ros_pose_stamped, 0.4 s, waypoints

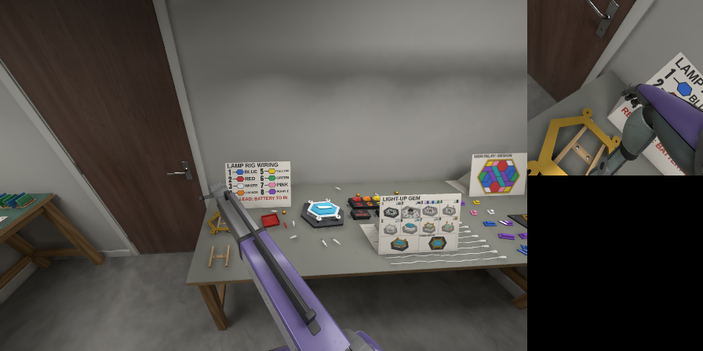R 815 241 984, 0 0 -100, 100 2 0, 93, tips 15 -27 114, 21 120 108, 4 122 112, -13 122 109, -29 116 87. Base. Camera 43 154 1703, 80 -17 -57, -21 -98 0
pose: {position: {x: 0.8148, y: 0.2406, z: 0.9838}, orientation: {x: 0.701, y: 0.713, z: 0.001, w: 0.001}}
gripper: {position: 0.0931}
thumb: {thumb_x: 0.0150, thumb_y: -0.0271, thumb_z: 0.1141}
index: {index_x: 0.0209, index_y: 0.1199, index_z: 0.1084}
middle: {middle_x: 0.0039, middle_y: 0.1215, middle_z: 0.1124}
ring: {ring_x: -0.0129, ring_y: 0.1216, ring_z: 0.1093}
little: {little_x: -0.0292, little_y: 0.1158, little_z: 0.0869}
base: {forward: 0.0000, left: 0.0000, turn_left: 0.000}

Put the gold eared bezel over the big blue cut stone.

pose: {position: {x: 0.7763, y: 0.2390, z: 0.9185}, orientation: {x: 0.758, y: 0.652, z: 0.000, w: 0.001}}
thumb: {thumb_x: 0.0151, thumb_y: -0.0267, thumb_z: 0.1144}
middle: {middle_x: 0.0039, middle_y: 0.1216, middle_z: 0.1123}
little: {little_x: -0.0292, little_y: 0.1158, little_z: 0.0866}
